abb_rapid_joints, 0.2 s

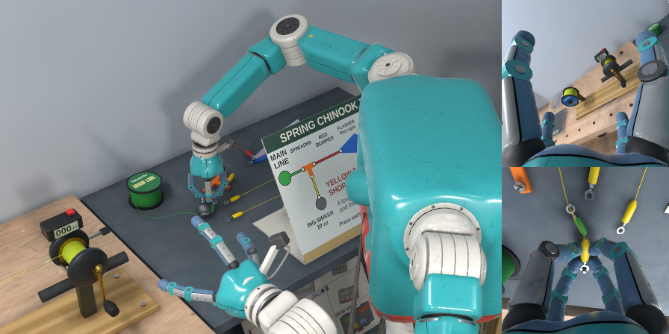R joints 67 66 -84 98 85 -68 -51, 455 -340 58, 0 0 -100, -12 99 0, 8, tips 0 -11 122, 11 0 122, 0 10 122, -12 0 122. L joints 6 56 33 130 -75 56 -102, 394 322 431, 66 -75 -7, -74 -67 5, 126, tips 0 73 123, 73 0 123, 0 -73 123, -73 0 123. Torso joints 529. Base. Camera 278 1261 1258, 4 -82 -57, -100 -3 -3
T_ROB_R: MoveAbsJ [67.3,66.4,-83.8,98.0,85.4,-68.4,-50.6], vmax, fine, tool0;
T_ROB_R: g_MoveTo 8.5;
T_ROB_R: Set_thumb [0.0,-11.4,122.1];
T_ROB_R: Set_index [11.2,0.0,122.0];
T_ROB_R: Set_middle [0.0,10.5,121.9];
T_ROB_R: Set_ring [-11.9,0.0,121.9];
T_ROB_L: MoveAbsJ [6.3,56.1,32.9,129.8,-74.7,56.2,-102.1], vmax, fine, tool0;
T_ROB_L: g_MoveTo 126.1;
T_ROB_L: Set_thumb [0.0,72.7,123.1];
T_ROB_L: Set_index [72.8,0.0,123.1];
T_ROB_L: Set_middle [0.0,-72.8,123.1];
T_ROB_L: Set_ring [-72.8,0.0,123.1];
Set_torso [529.1];
Set_base [0.0,0.0,0.0];

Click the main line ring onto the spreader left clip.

T_ROB_R: MoveAbsJ [67.3,66.4,-83.7,98.4,85.3,-68.4,-50.3], vmax, fine, tool0;
T_ROB_R: g_MoveTo 0.0;
T_ROB_R: Set_thumb [0.0,15.4,101.4];
T_ROB_R: Set_index [-24.4,0.0,90.1];
T_ROB_R: Set_middle [0.0,-24.7,89.2];
T_ROB_R: Set_ring [23.2,0.0,89.0];
T_ROB_L: MoveAbsJ [6.2,56.0,32.9,129.8,-74.7,56.2,-102.1], vmax, fine, tool0;
Set_base [0.2,-0.1,0.0];
